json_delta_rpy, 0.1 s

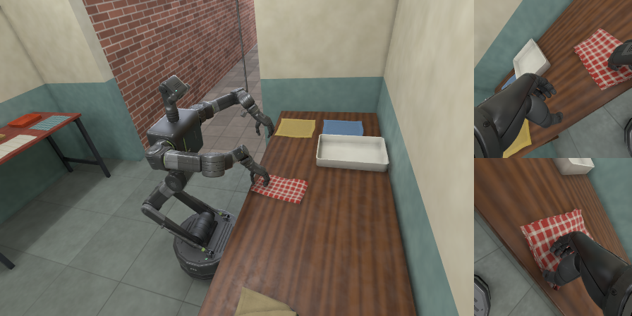R 449 12 22, -8 -16 -98, 94 31 -13, 44, tips 15 18 124, 21 77 126, 4 76 125, -13 77 122, -28 78 109. L 439 230 203, -8 4 -100, -99 9 8, 43, tips 15 -18 124, 21 -76 126, 4 -76 126, -13 -76 122, -28 -78 109. Base. Camera 797 -1021 986, -33 75 -58, 94 31 -13

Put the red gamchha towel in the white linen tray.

{"right": {"position": {"x": -0.3, "y": -0.3, "z": 0.2}, "grip": 0.44}, "left": {"position": {"x": -0.5, "y": -0.2, "z": 0.3}}, "base": {"forward": -4.0, "left": -0.5, "turn_left": 0.0}}
